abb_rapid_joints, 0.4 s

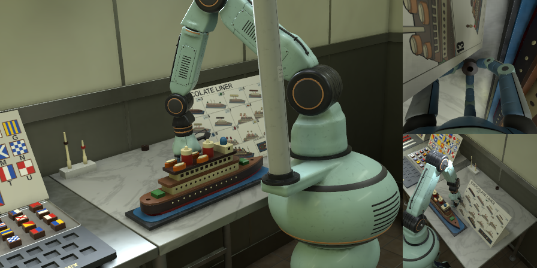R joints -21 36 120 -12 22 -118, 369 136 838, -4 -6 -100, -87 50 0, 29, tips 0 -22 147, 20 12 147, -19 11 147. Torso joints 304. Base. Camera -777 988 1430, 75 -59 -30, -63 -77 -6
MoveAbsJ [-20.9,36.5,120.0,-12.5,21.9,-117.7], vmax, fine, tool0;
g_MoveTo 28.9;
Set_thumb [0.0,-22.5,146.7];
Set_index [19.6,11.6,146.8];
Set_middle [-19.1,11.1,147.3];
Set_torso [303.6];
Set_base [0.0,0.0,0.0];

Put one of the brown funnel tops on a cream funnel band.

MoveAbsJ [-21.1,36.0,120.1,-12.4,22.2,-117.6], vmax, fine, tool0;
g_MoveTo 11.3;
Set_thumb [0.0,-12.1,141.5];
Set_index [6.6,4.2,139.6];
Set_middle [-4.9,3.1,139.1];
Set_base [0.1,0.1,0.0];
